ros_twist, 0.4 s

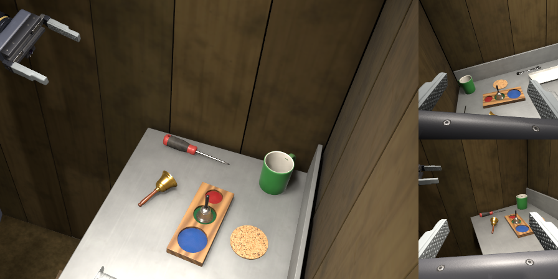R 339 -54 347, 27 96 -8, 96 -28 -7, 110. L 240 408 378, 99 -9 -15, -13 -94 -32, 110. Camera 714 -243 942, -14 69 -71, 95 29 9

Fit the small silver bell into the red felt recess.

right_twist: {linear: {x: 0.000, y: 0.000, z: 0.000}, angular: {x: 0.00, y: 0.00, z: 0.00}}
right_gripper: {position: 0.110}
left_twist: {linear: {x: 0.025, y: -0.002, z: -0.007}, angular: {x: 0.12, y: 0.04, z: 0.00}}
left_gripper: {position: 0.100}
